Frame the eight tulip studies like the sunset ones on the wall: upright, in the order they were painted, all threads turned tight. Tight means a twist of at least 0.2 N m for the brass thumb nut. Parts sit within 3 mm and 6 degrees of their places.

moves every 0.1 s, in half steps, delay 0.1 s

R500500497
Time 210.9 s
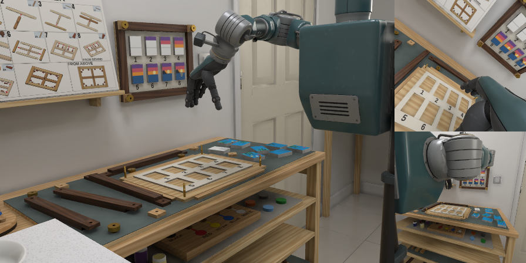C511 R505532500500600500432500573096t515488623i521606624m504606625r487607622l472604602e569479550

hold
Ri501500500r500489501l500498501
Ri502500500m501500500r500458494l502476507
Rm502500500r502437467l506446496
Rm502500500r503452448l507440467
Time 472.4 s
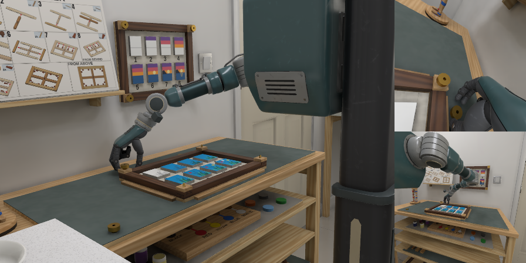C511 R444584526501600500404501471035t515522624i524572625m507572625r490540566l479539560e544510543

hold
hold
R500500497t500503500i500498500m500498500
R500500497t500505500i500496500m500495500
Ri500496500
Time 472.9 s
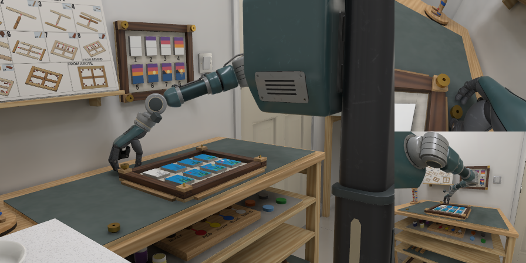C511 R444584526501600500404501471034t515523624i524572625m506572625r490540566l479539560e543510543

Rt500505500i500496500m500495500
Rt500504500i500496500m500495500
Rt500504500i500496500m500495500
Rt500499500i500496500m499500500
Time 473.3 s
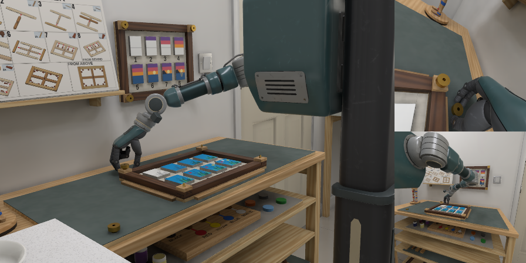C511 R444584526501600499404501471023t515528624i524566625m506565625r490540566l479539560e543510543

Ri500495500m500501500
Rt500504499i499500500m500498499
Rt501510498i499499499m500495499r500500498l500500499
R500498497m500496499r500500497l501500497
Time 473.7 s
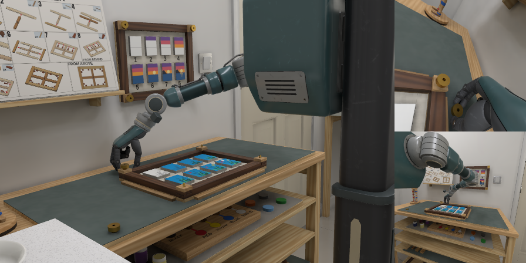C511 R444584526501600500404501471022t515527625i524563626m506564625r490540566l479539560e543510543

R500492497i500497499m500496499r500500497
R502482499i500496499r500500497l501501497
R511466505501492502500t500508498r500500497
R525454514500484500500m500495498r500500497l500500498
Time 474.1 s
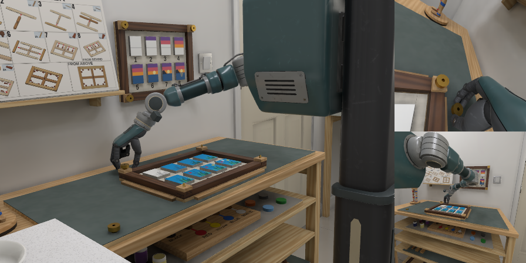C511 R444582526501600499404501471019t515529624i524564625m506564625r490540562l479539556e544509543

R545444531500470500500r500500497l500500498
R565442545502456499500l500500498
R578452557500446500500t500510498i499496499r500501497l500501498
R588468562500438500500t500511497i499495499m499494498l500501498e545500514
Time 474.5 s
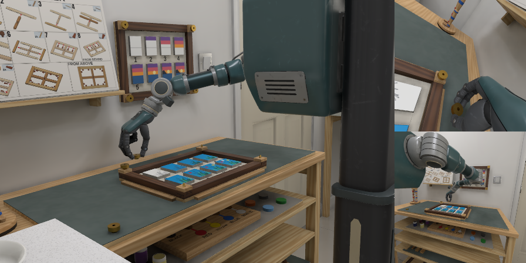C511 R452572532501600500412501452019t515529624i524564625m507564625r490540559l479540554e552506548

R593486566499434498500e533502508
R593492566500434500500r499501499l500501499e519504506
R594500565499434498500e511504502
R595500567500434497500e501496502
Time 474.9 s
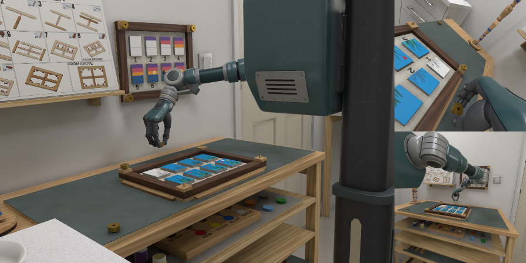C511 R471567546500600500442500419018t515530624i524564625m506564625r490541557l478541552e561507550

R595500567500434497500r500502499e497494500
R593500566502436499500e491492501
R585508559502442499500e490498500
R575516552500448497500e485498496
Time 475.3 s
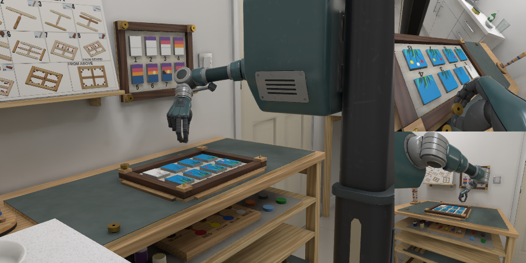C511 R490567561499600500485500401018t515530624i524564625m506564625r490543556l478541551e562506551

R554518537500462497500
R534514522502474499500
R519510509
hold
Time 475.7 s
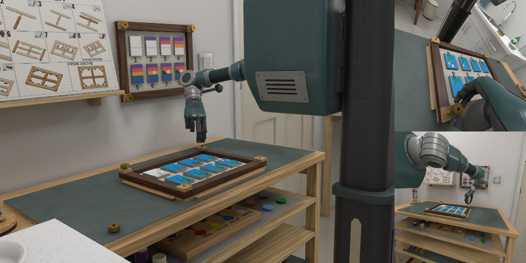C511 R502570570499600500514500401018t515530624i524564625m506564625r490543556l478541551e561505551

R503500498500500497500
hold
R499498496
hold
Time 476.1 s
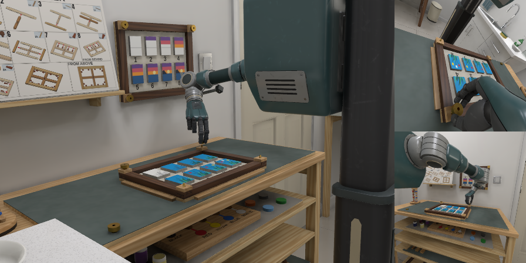C511 R503571570500600500515500401018t515530624i524564625m506564625r490543556l478541551e561506551

hold
R499500498
R500500500
R500502500498500501500
